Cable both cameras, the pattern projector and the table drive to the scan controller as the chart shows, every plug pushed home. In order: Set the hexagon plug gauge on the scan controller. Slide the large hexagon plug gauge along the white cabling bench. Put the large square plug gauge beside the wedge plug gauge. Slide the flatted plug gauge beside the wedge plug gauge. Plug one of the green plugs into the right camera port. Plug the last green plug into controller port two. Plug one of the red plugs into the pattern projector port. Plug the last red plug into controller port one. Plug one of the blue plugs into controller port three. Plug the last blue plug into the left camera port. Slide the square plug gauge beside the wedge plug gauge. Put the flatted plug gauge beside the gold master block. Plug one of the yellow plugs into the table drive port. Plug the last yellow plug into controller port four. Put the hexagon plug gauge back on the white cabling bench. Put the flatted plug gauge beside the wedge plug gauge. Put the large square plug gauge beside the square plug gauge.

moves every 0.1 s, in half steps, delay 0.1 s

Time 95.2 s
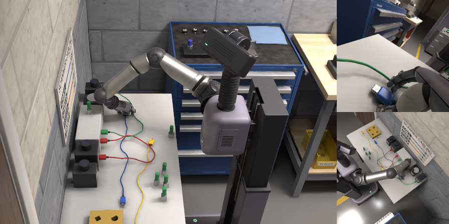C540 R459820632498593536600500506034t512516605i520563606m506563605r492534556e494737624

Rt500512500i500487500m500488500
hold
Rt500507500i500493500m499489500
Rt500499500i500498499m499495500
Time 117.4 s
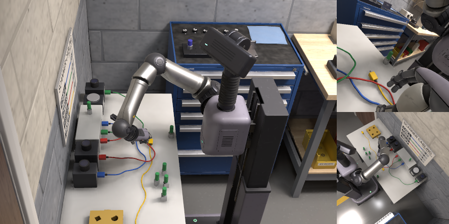C540 R480800565487594531593500538034t513516605i520563605m505563605r492534555e493726596

R541502552500544498500
R536502547500546500500
R531502542500546500500
R526504534500544500500
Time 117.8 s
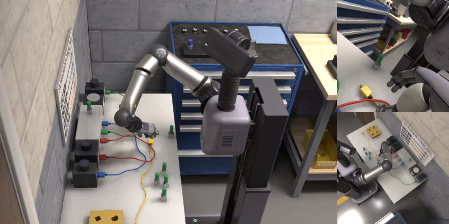C540 R487800574497594533599500510034t512516605i520563605m505563605r492534555e496725609

R520506525498542500500
R515506516500532500500
R507504507500518500500
hold
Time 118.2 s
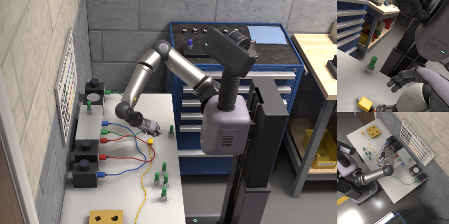C540 R490801579504595532599500488034t513516605i520563605m505563605r492534555e499725618

hold
hold
hold
R512494476500488500500t500502500i500497500m500497500
R522488448502474500500t501508499m500497500
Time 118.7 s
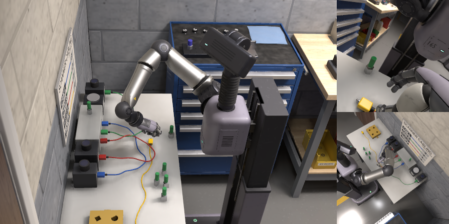C540 R491802579505595532599500485034t513516605i520563605m505563605r492534555e499725619

R535482415502464500500t500502500
R544480396502460500500
R549482385502460500500
R550486383502460500500
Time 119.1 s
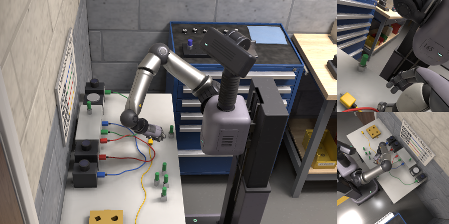C540 R495799567499594533600500504028t513520605i520560605m505560605r492534555e497723607

R550492383502460500500
R549496387502462500500
R542504406500466500500e500526407
R532510430500470500500e493536432
